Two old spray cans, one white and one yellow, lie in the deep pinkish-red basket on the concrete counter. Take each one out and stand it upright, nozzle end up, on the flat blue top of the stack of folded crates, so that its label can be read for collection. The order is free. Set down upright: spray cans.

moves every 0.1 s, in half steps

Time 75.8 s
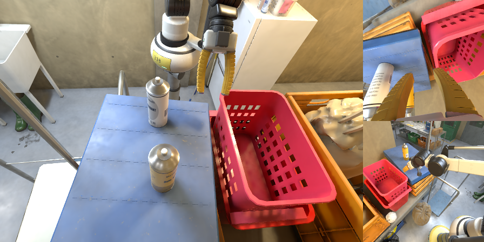C554 R535596346501580440600496497055e510515490

R555516493526482489500
R548514494522484491500
R535512494517488494500
R524510495511492495500
R513506498
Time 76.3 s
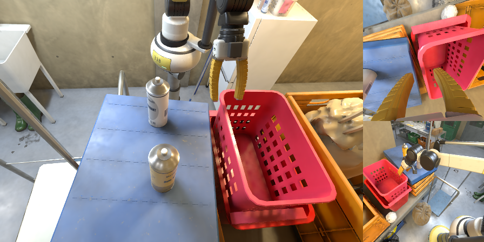C554 R545600344512588453599490507055e512519480

R507502501502498499500
hold
hold
hold
hold
R500502500500500500478
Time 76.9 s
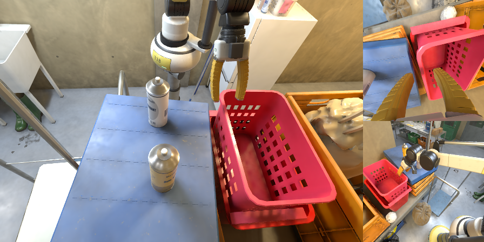C554 R545600344513588454599490508055e513519480

R499510498
R500520496
R501536493
R504550489
R504560485
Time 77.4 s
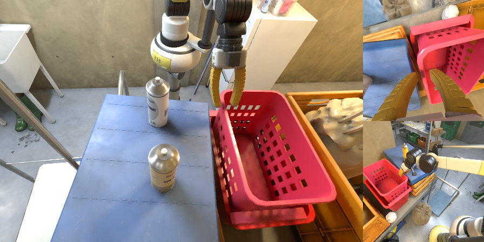C554 R545607343513588454599490508034e513521476

R505562482
R504552485
R505540487
R504526489
R503516492
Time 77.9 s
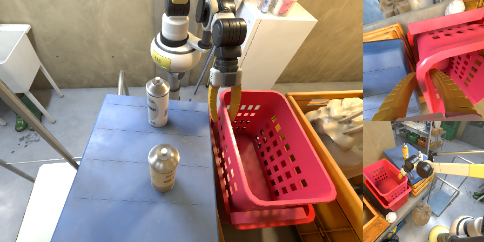C554 R547619339513588454599490508034e515525469

hold
R500502500
R500500500500500500466
R500500500
hold
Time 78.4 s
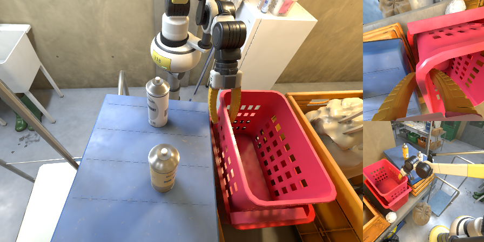C554 R547620338513588454599490508033e515525468

hold
hold
hold
hold
R503500496
